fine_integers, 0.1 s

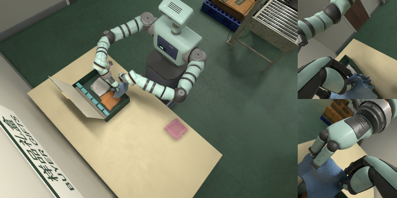R 561 -43 238, 0 0 -100, 0 100 0, 5, tips 14 32 103, 19 49 105, 4 50 104. L 484 -42 237, -1 1 -100, 0 100 1, 4, tips 14 -33 104, 20 -48 105, 3 -50 105. Base. Camera 842 426 1257, -34 -23 -91, -69 72 7
56098,-4345,23793,-54,31412,-31,534,1414,3166,10334,1916,4930,10465,354,4990,10422,48423,-4214,23720,73,-31356,-80,352,1357,-3286,10354,1974,-4813,10504,339,-4984,10507,0,0,0

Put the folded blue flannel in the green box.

56206,-4598,23715,-64,31428,7,0,1599,5611,9131,1680,3278,9740,343,4294,10163,48515,-4481,23647,59,-31339,-113,0,1603,-5766,9139,1643,-3082,9679,383,-4026,10042,2832,-4324,0
